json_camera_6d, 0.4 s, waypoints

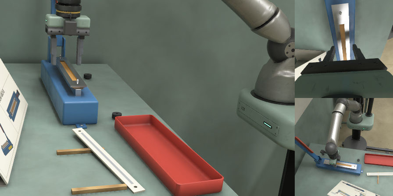R -221 -103 1270, -9 95 30, 94 -2 35, 56. Camera 422, 9 -95 -31
{"arm": {"position": [-0.221, -0.103, 1.270], "rotation": [-0.333, -0.317, 0.888, 0.938, -0.020, 0.345], "gripper": 0.056}}

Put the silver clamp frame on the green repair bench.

{"arm": {"position": [-0.221, -0.094, 1.273], "rotation": [-0.333, -0.318, 0.888, 0.938, -0.019, 0.345], "gripper": 0.056}}
